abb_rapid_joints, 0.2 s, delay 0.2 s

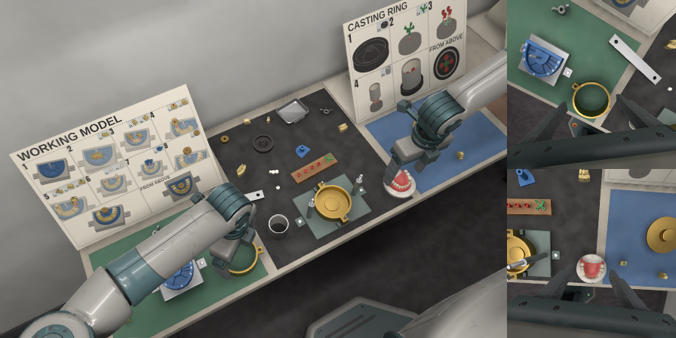R joints 118 42 -126 137 -88 64 93, 428 -208 909, 0 0 -100, -10 -99 0, 86. L joints 105 56 -110 132 91 -79 111, 450 271 908, 0 1 -100, 59 -81 -1, 118. Torso joints 661. Base. Camera 162 344 1810, 45 -20 -87, -47 -88 -4
T_ROB_R: MoveAbsJ [117.7,42.5,-126.4,136.6,-88.2,64.2,93.1], vmax, fine, tool0;
T_ROB_R: g_MoveTo 85.7;
T_ROB_L: MoveAbsJ [104.9,56.3,-110.2,132.5,90.7,-79.1,110.7], vmax, fine, tool0;
T_ROB_L: g_MoveTo 118.4;
Set_torso [661.3];
Set_base [0.0,0.0,0.0];

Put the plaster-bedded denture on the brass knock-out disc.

T_ROB_R: MoveAbsJ [115.6,42.6,-125.9,136.7,-90.2,64.5,94.1], vmax, fine, tool0;
T_ROB_L: MoveAbsJ [105.0,56.2,-110.2,132.4,90.8,-79.1,110.8], vmax, fine, tool0;
